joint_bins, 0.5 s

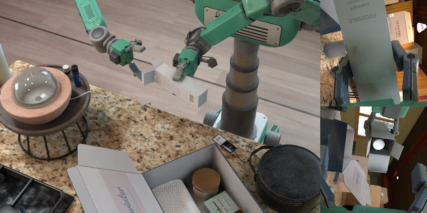R joints 102 70 74 117 18 -28 -17, 493 -201 258, 30 95 3, 0 -3 100, 116. L joints 136 -15 54 105 -133 -88 46, 551 -60 281, 100 9 1, -1 0 100, 52. Torso joints 333. Camera 1538 406 1386, -59 -32 -74, -44 90 -3

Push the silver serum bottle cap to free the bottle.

110 119 143 126 150 131 103 255 131 127 125 132 125 128 119 108 128
